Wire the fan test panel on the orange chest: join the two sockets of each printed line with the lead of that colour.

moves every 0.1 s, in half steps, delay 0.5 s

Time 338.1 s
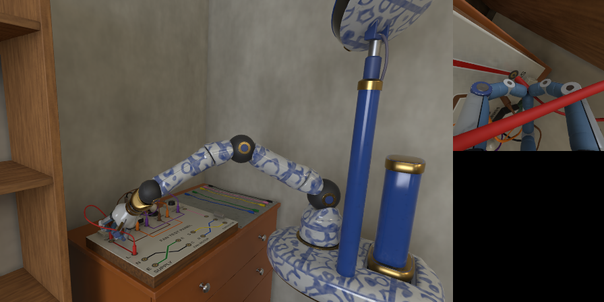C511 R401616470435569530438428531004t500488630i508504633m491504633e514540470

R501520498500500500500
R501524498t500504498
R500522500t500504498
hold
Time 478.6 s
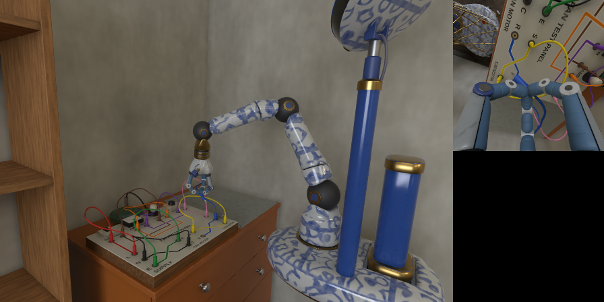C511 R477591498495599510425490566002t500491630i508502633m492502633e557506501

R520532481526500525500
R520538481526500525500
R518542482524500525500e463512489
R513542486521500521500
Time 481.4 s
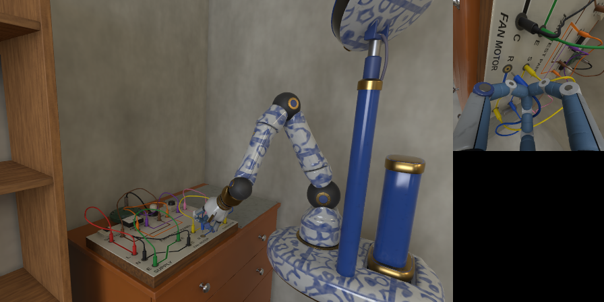C511 R481611483449569552452428550002t500491630i508502633m491502633e552503480

R502518501
R499512511500500500500
R500510509
R498506504
R500502500
R500502500
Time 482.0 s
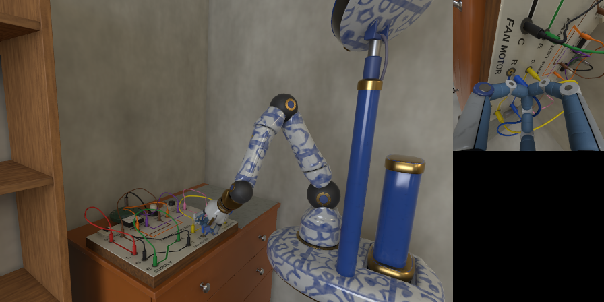C511 R482614482449569552452427549002t500491630i508502633m491502633e549504480

hold
hold
R502502496t500503499i488496492m512496492
R506504492501500498500t500506496i485494488m516494488
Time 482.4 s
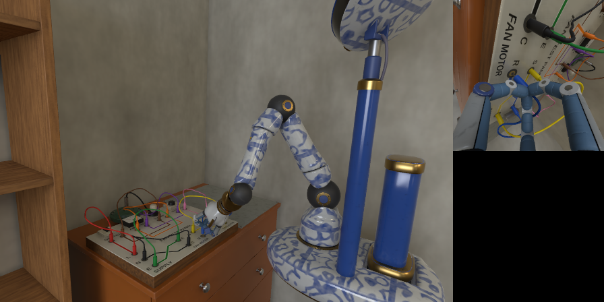C511 R481615484449569552452427549001t500491630i508502633m491502633e548505481

R503510493i484493487
R502516496t500506496m517493487
R500520500
R500520500
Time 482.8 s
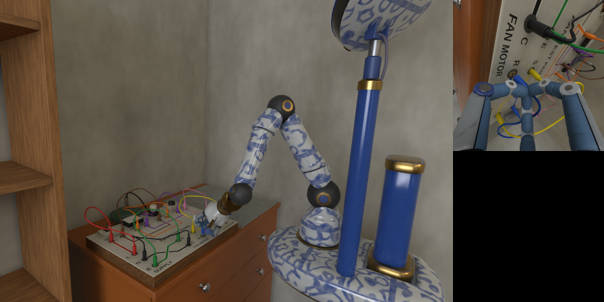C511 R481616484449569552452427549001t500491630i508502633m491502633e547505481

R500516500
R502512501498500499500
Ri483491487
hold
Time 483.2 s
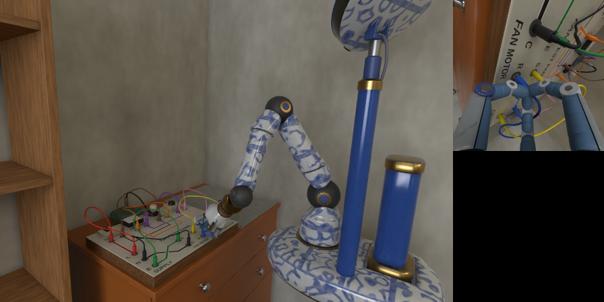C511 R482617483449569552452427549001t500492630i508503633m492503634e546506481

R499510502
R499502502t500501498i489494491m511495491
R499496502t500495501i498500496m502500496
R504490497t500491503i506505499m494505499
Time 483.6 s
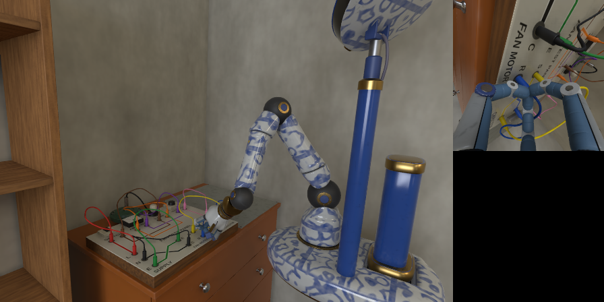C511 R482618482449568552452427549001t500493630i508504633m492504634e544507481

R508486493t500492503i507506500m493506500
R515478487i507506501m493506501
R520470481i503502501m497502501
R530454470
R538438463499500497500t500498500i501500500m499501500
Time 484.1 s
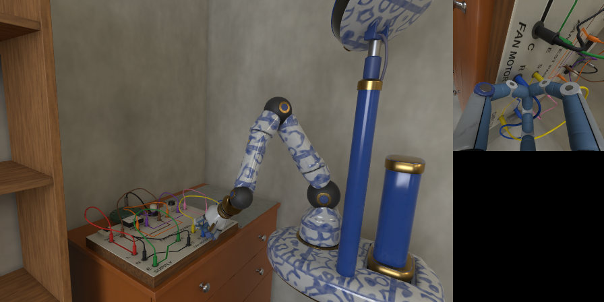C511 R482618482449569552452428549002t500491630i508503633m492502633e545507481

R536426466493500492500
R528420474487502485500t500498500i502501500m498501500
R516422485483502481500t500497500i503502500m497501500
R502430496479500479500i502501500m498501500
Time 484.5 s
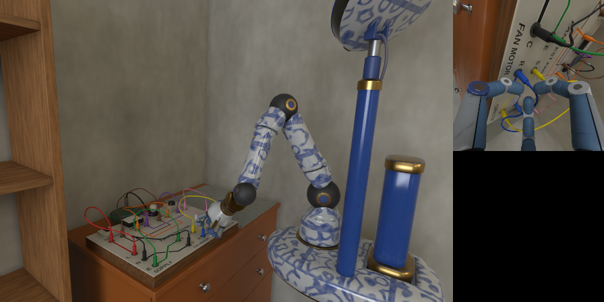C511 R485613480449569552452428549018t500483633i515509633m485509633e550503479

R495432502475500477500t500496500i503502500m496502500
R495432502475500477500t500498500i502501500m498501500
R496438503479500479500t500496500i504503500m496502500
R497444501481500480500t500498500i502501500m499501500
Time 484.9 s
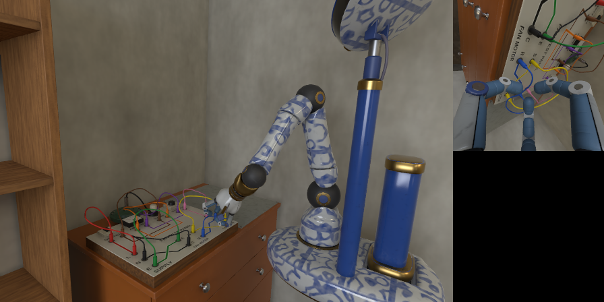C511 R493598472453574548448433553021t500482633i516509633m484509633e572496472

R497458501485500484500t500496500i503502500m497502500
R499474502490500489500t500498500
R499488502
hold
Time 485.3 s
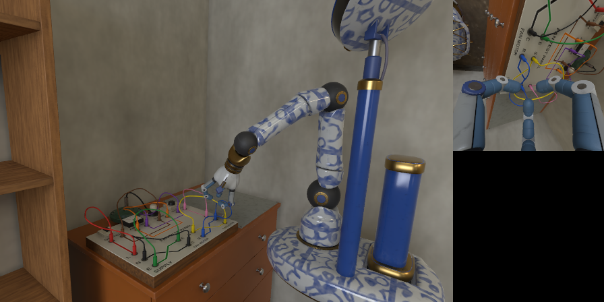C511 R494584471467588534438452563028t500478633i519511633m480511633e586494467

hold
hold
hold
hold
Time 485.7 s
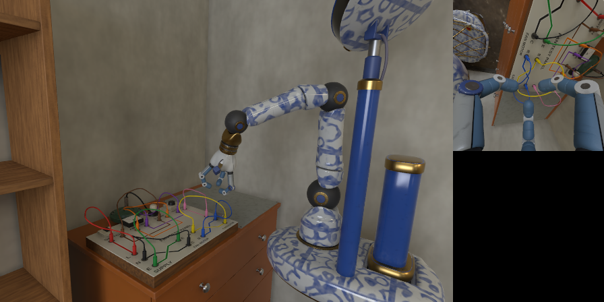C511 R494574471477595523433468567036t500474633i522513633m478513633e585494468

hold
hold
hold
hold
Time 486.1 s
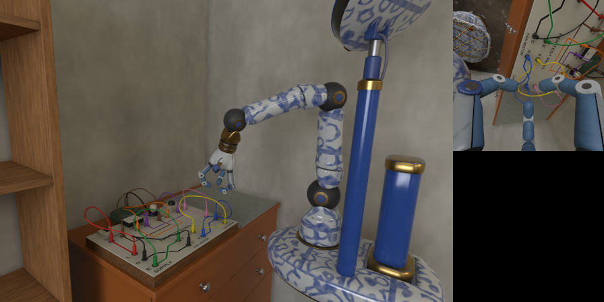C511 R493574471478595523433468567037t500474633i523513633m477513633e585494468

hold
hold
hold
hold
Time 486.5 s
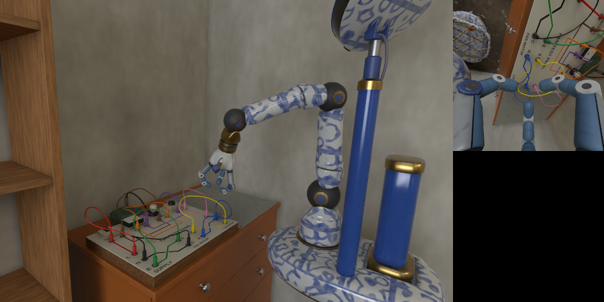C511 R493574471478595523433468567037t500474633i523513633m477513633e585494468

done
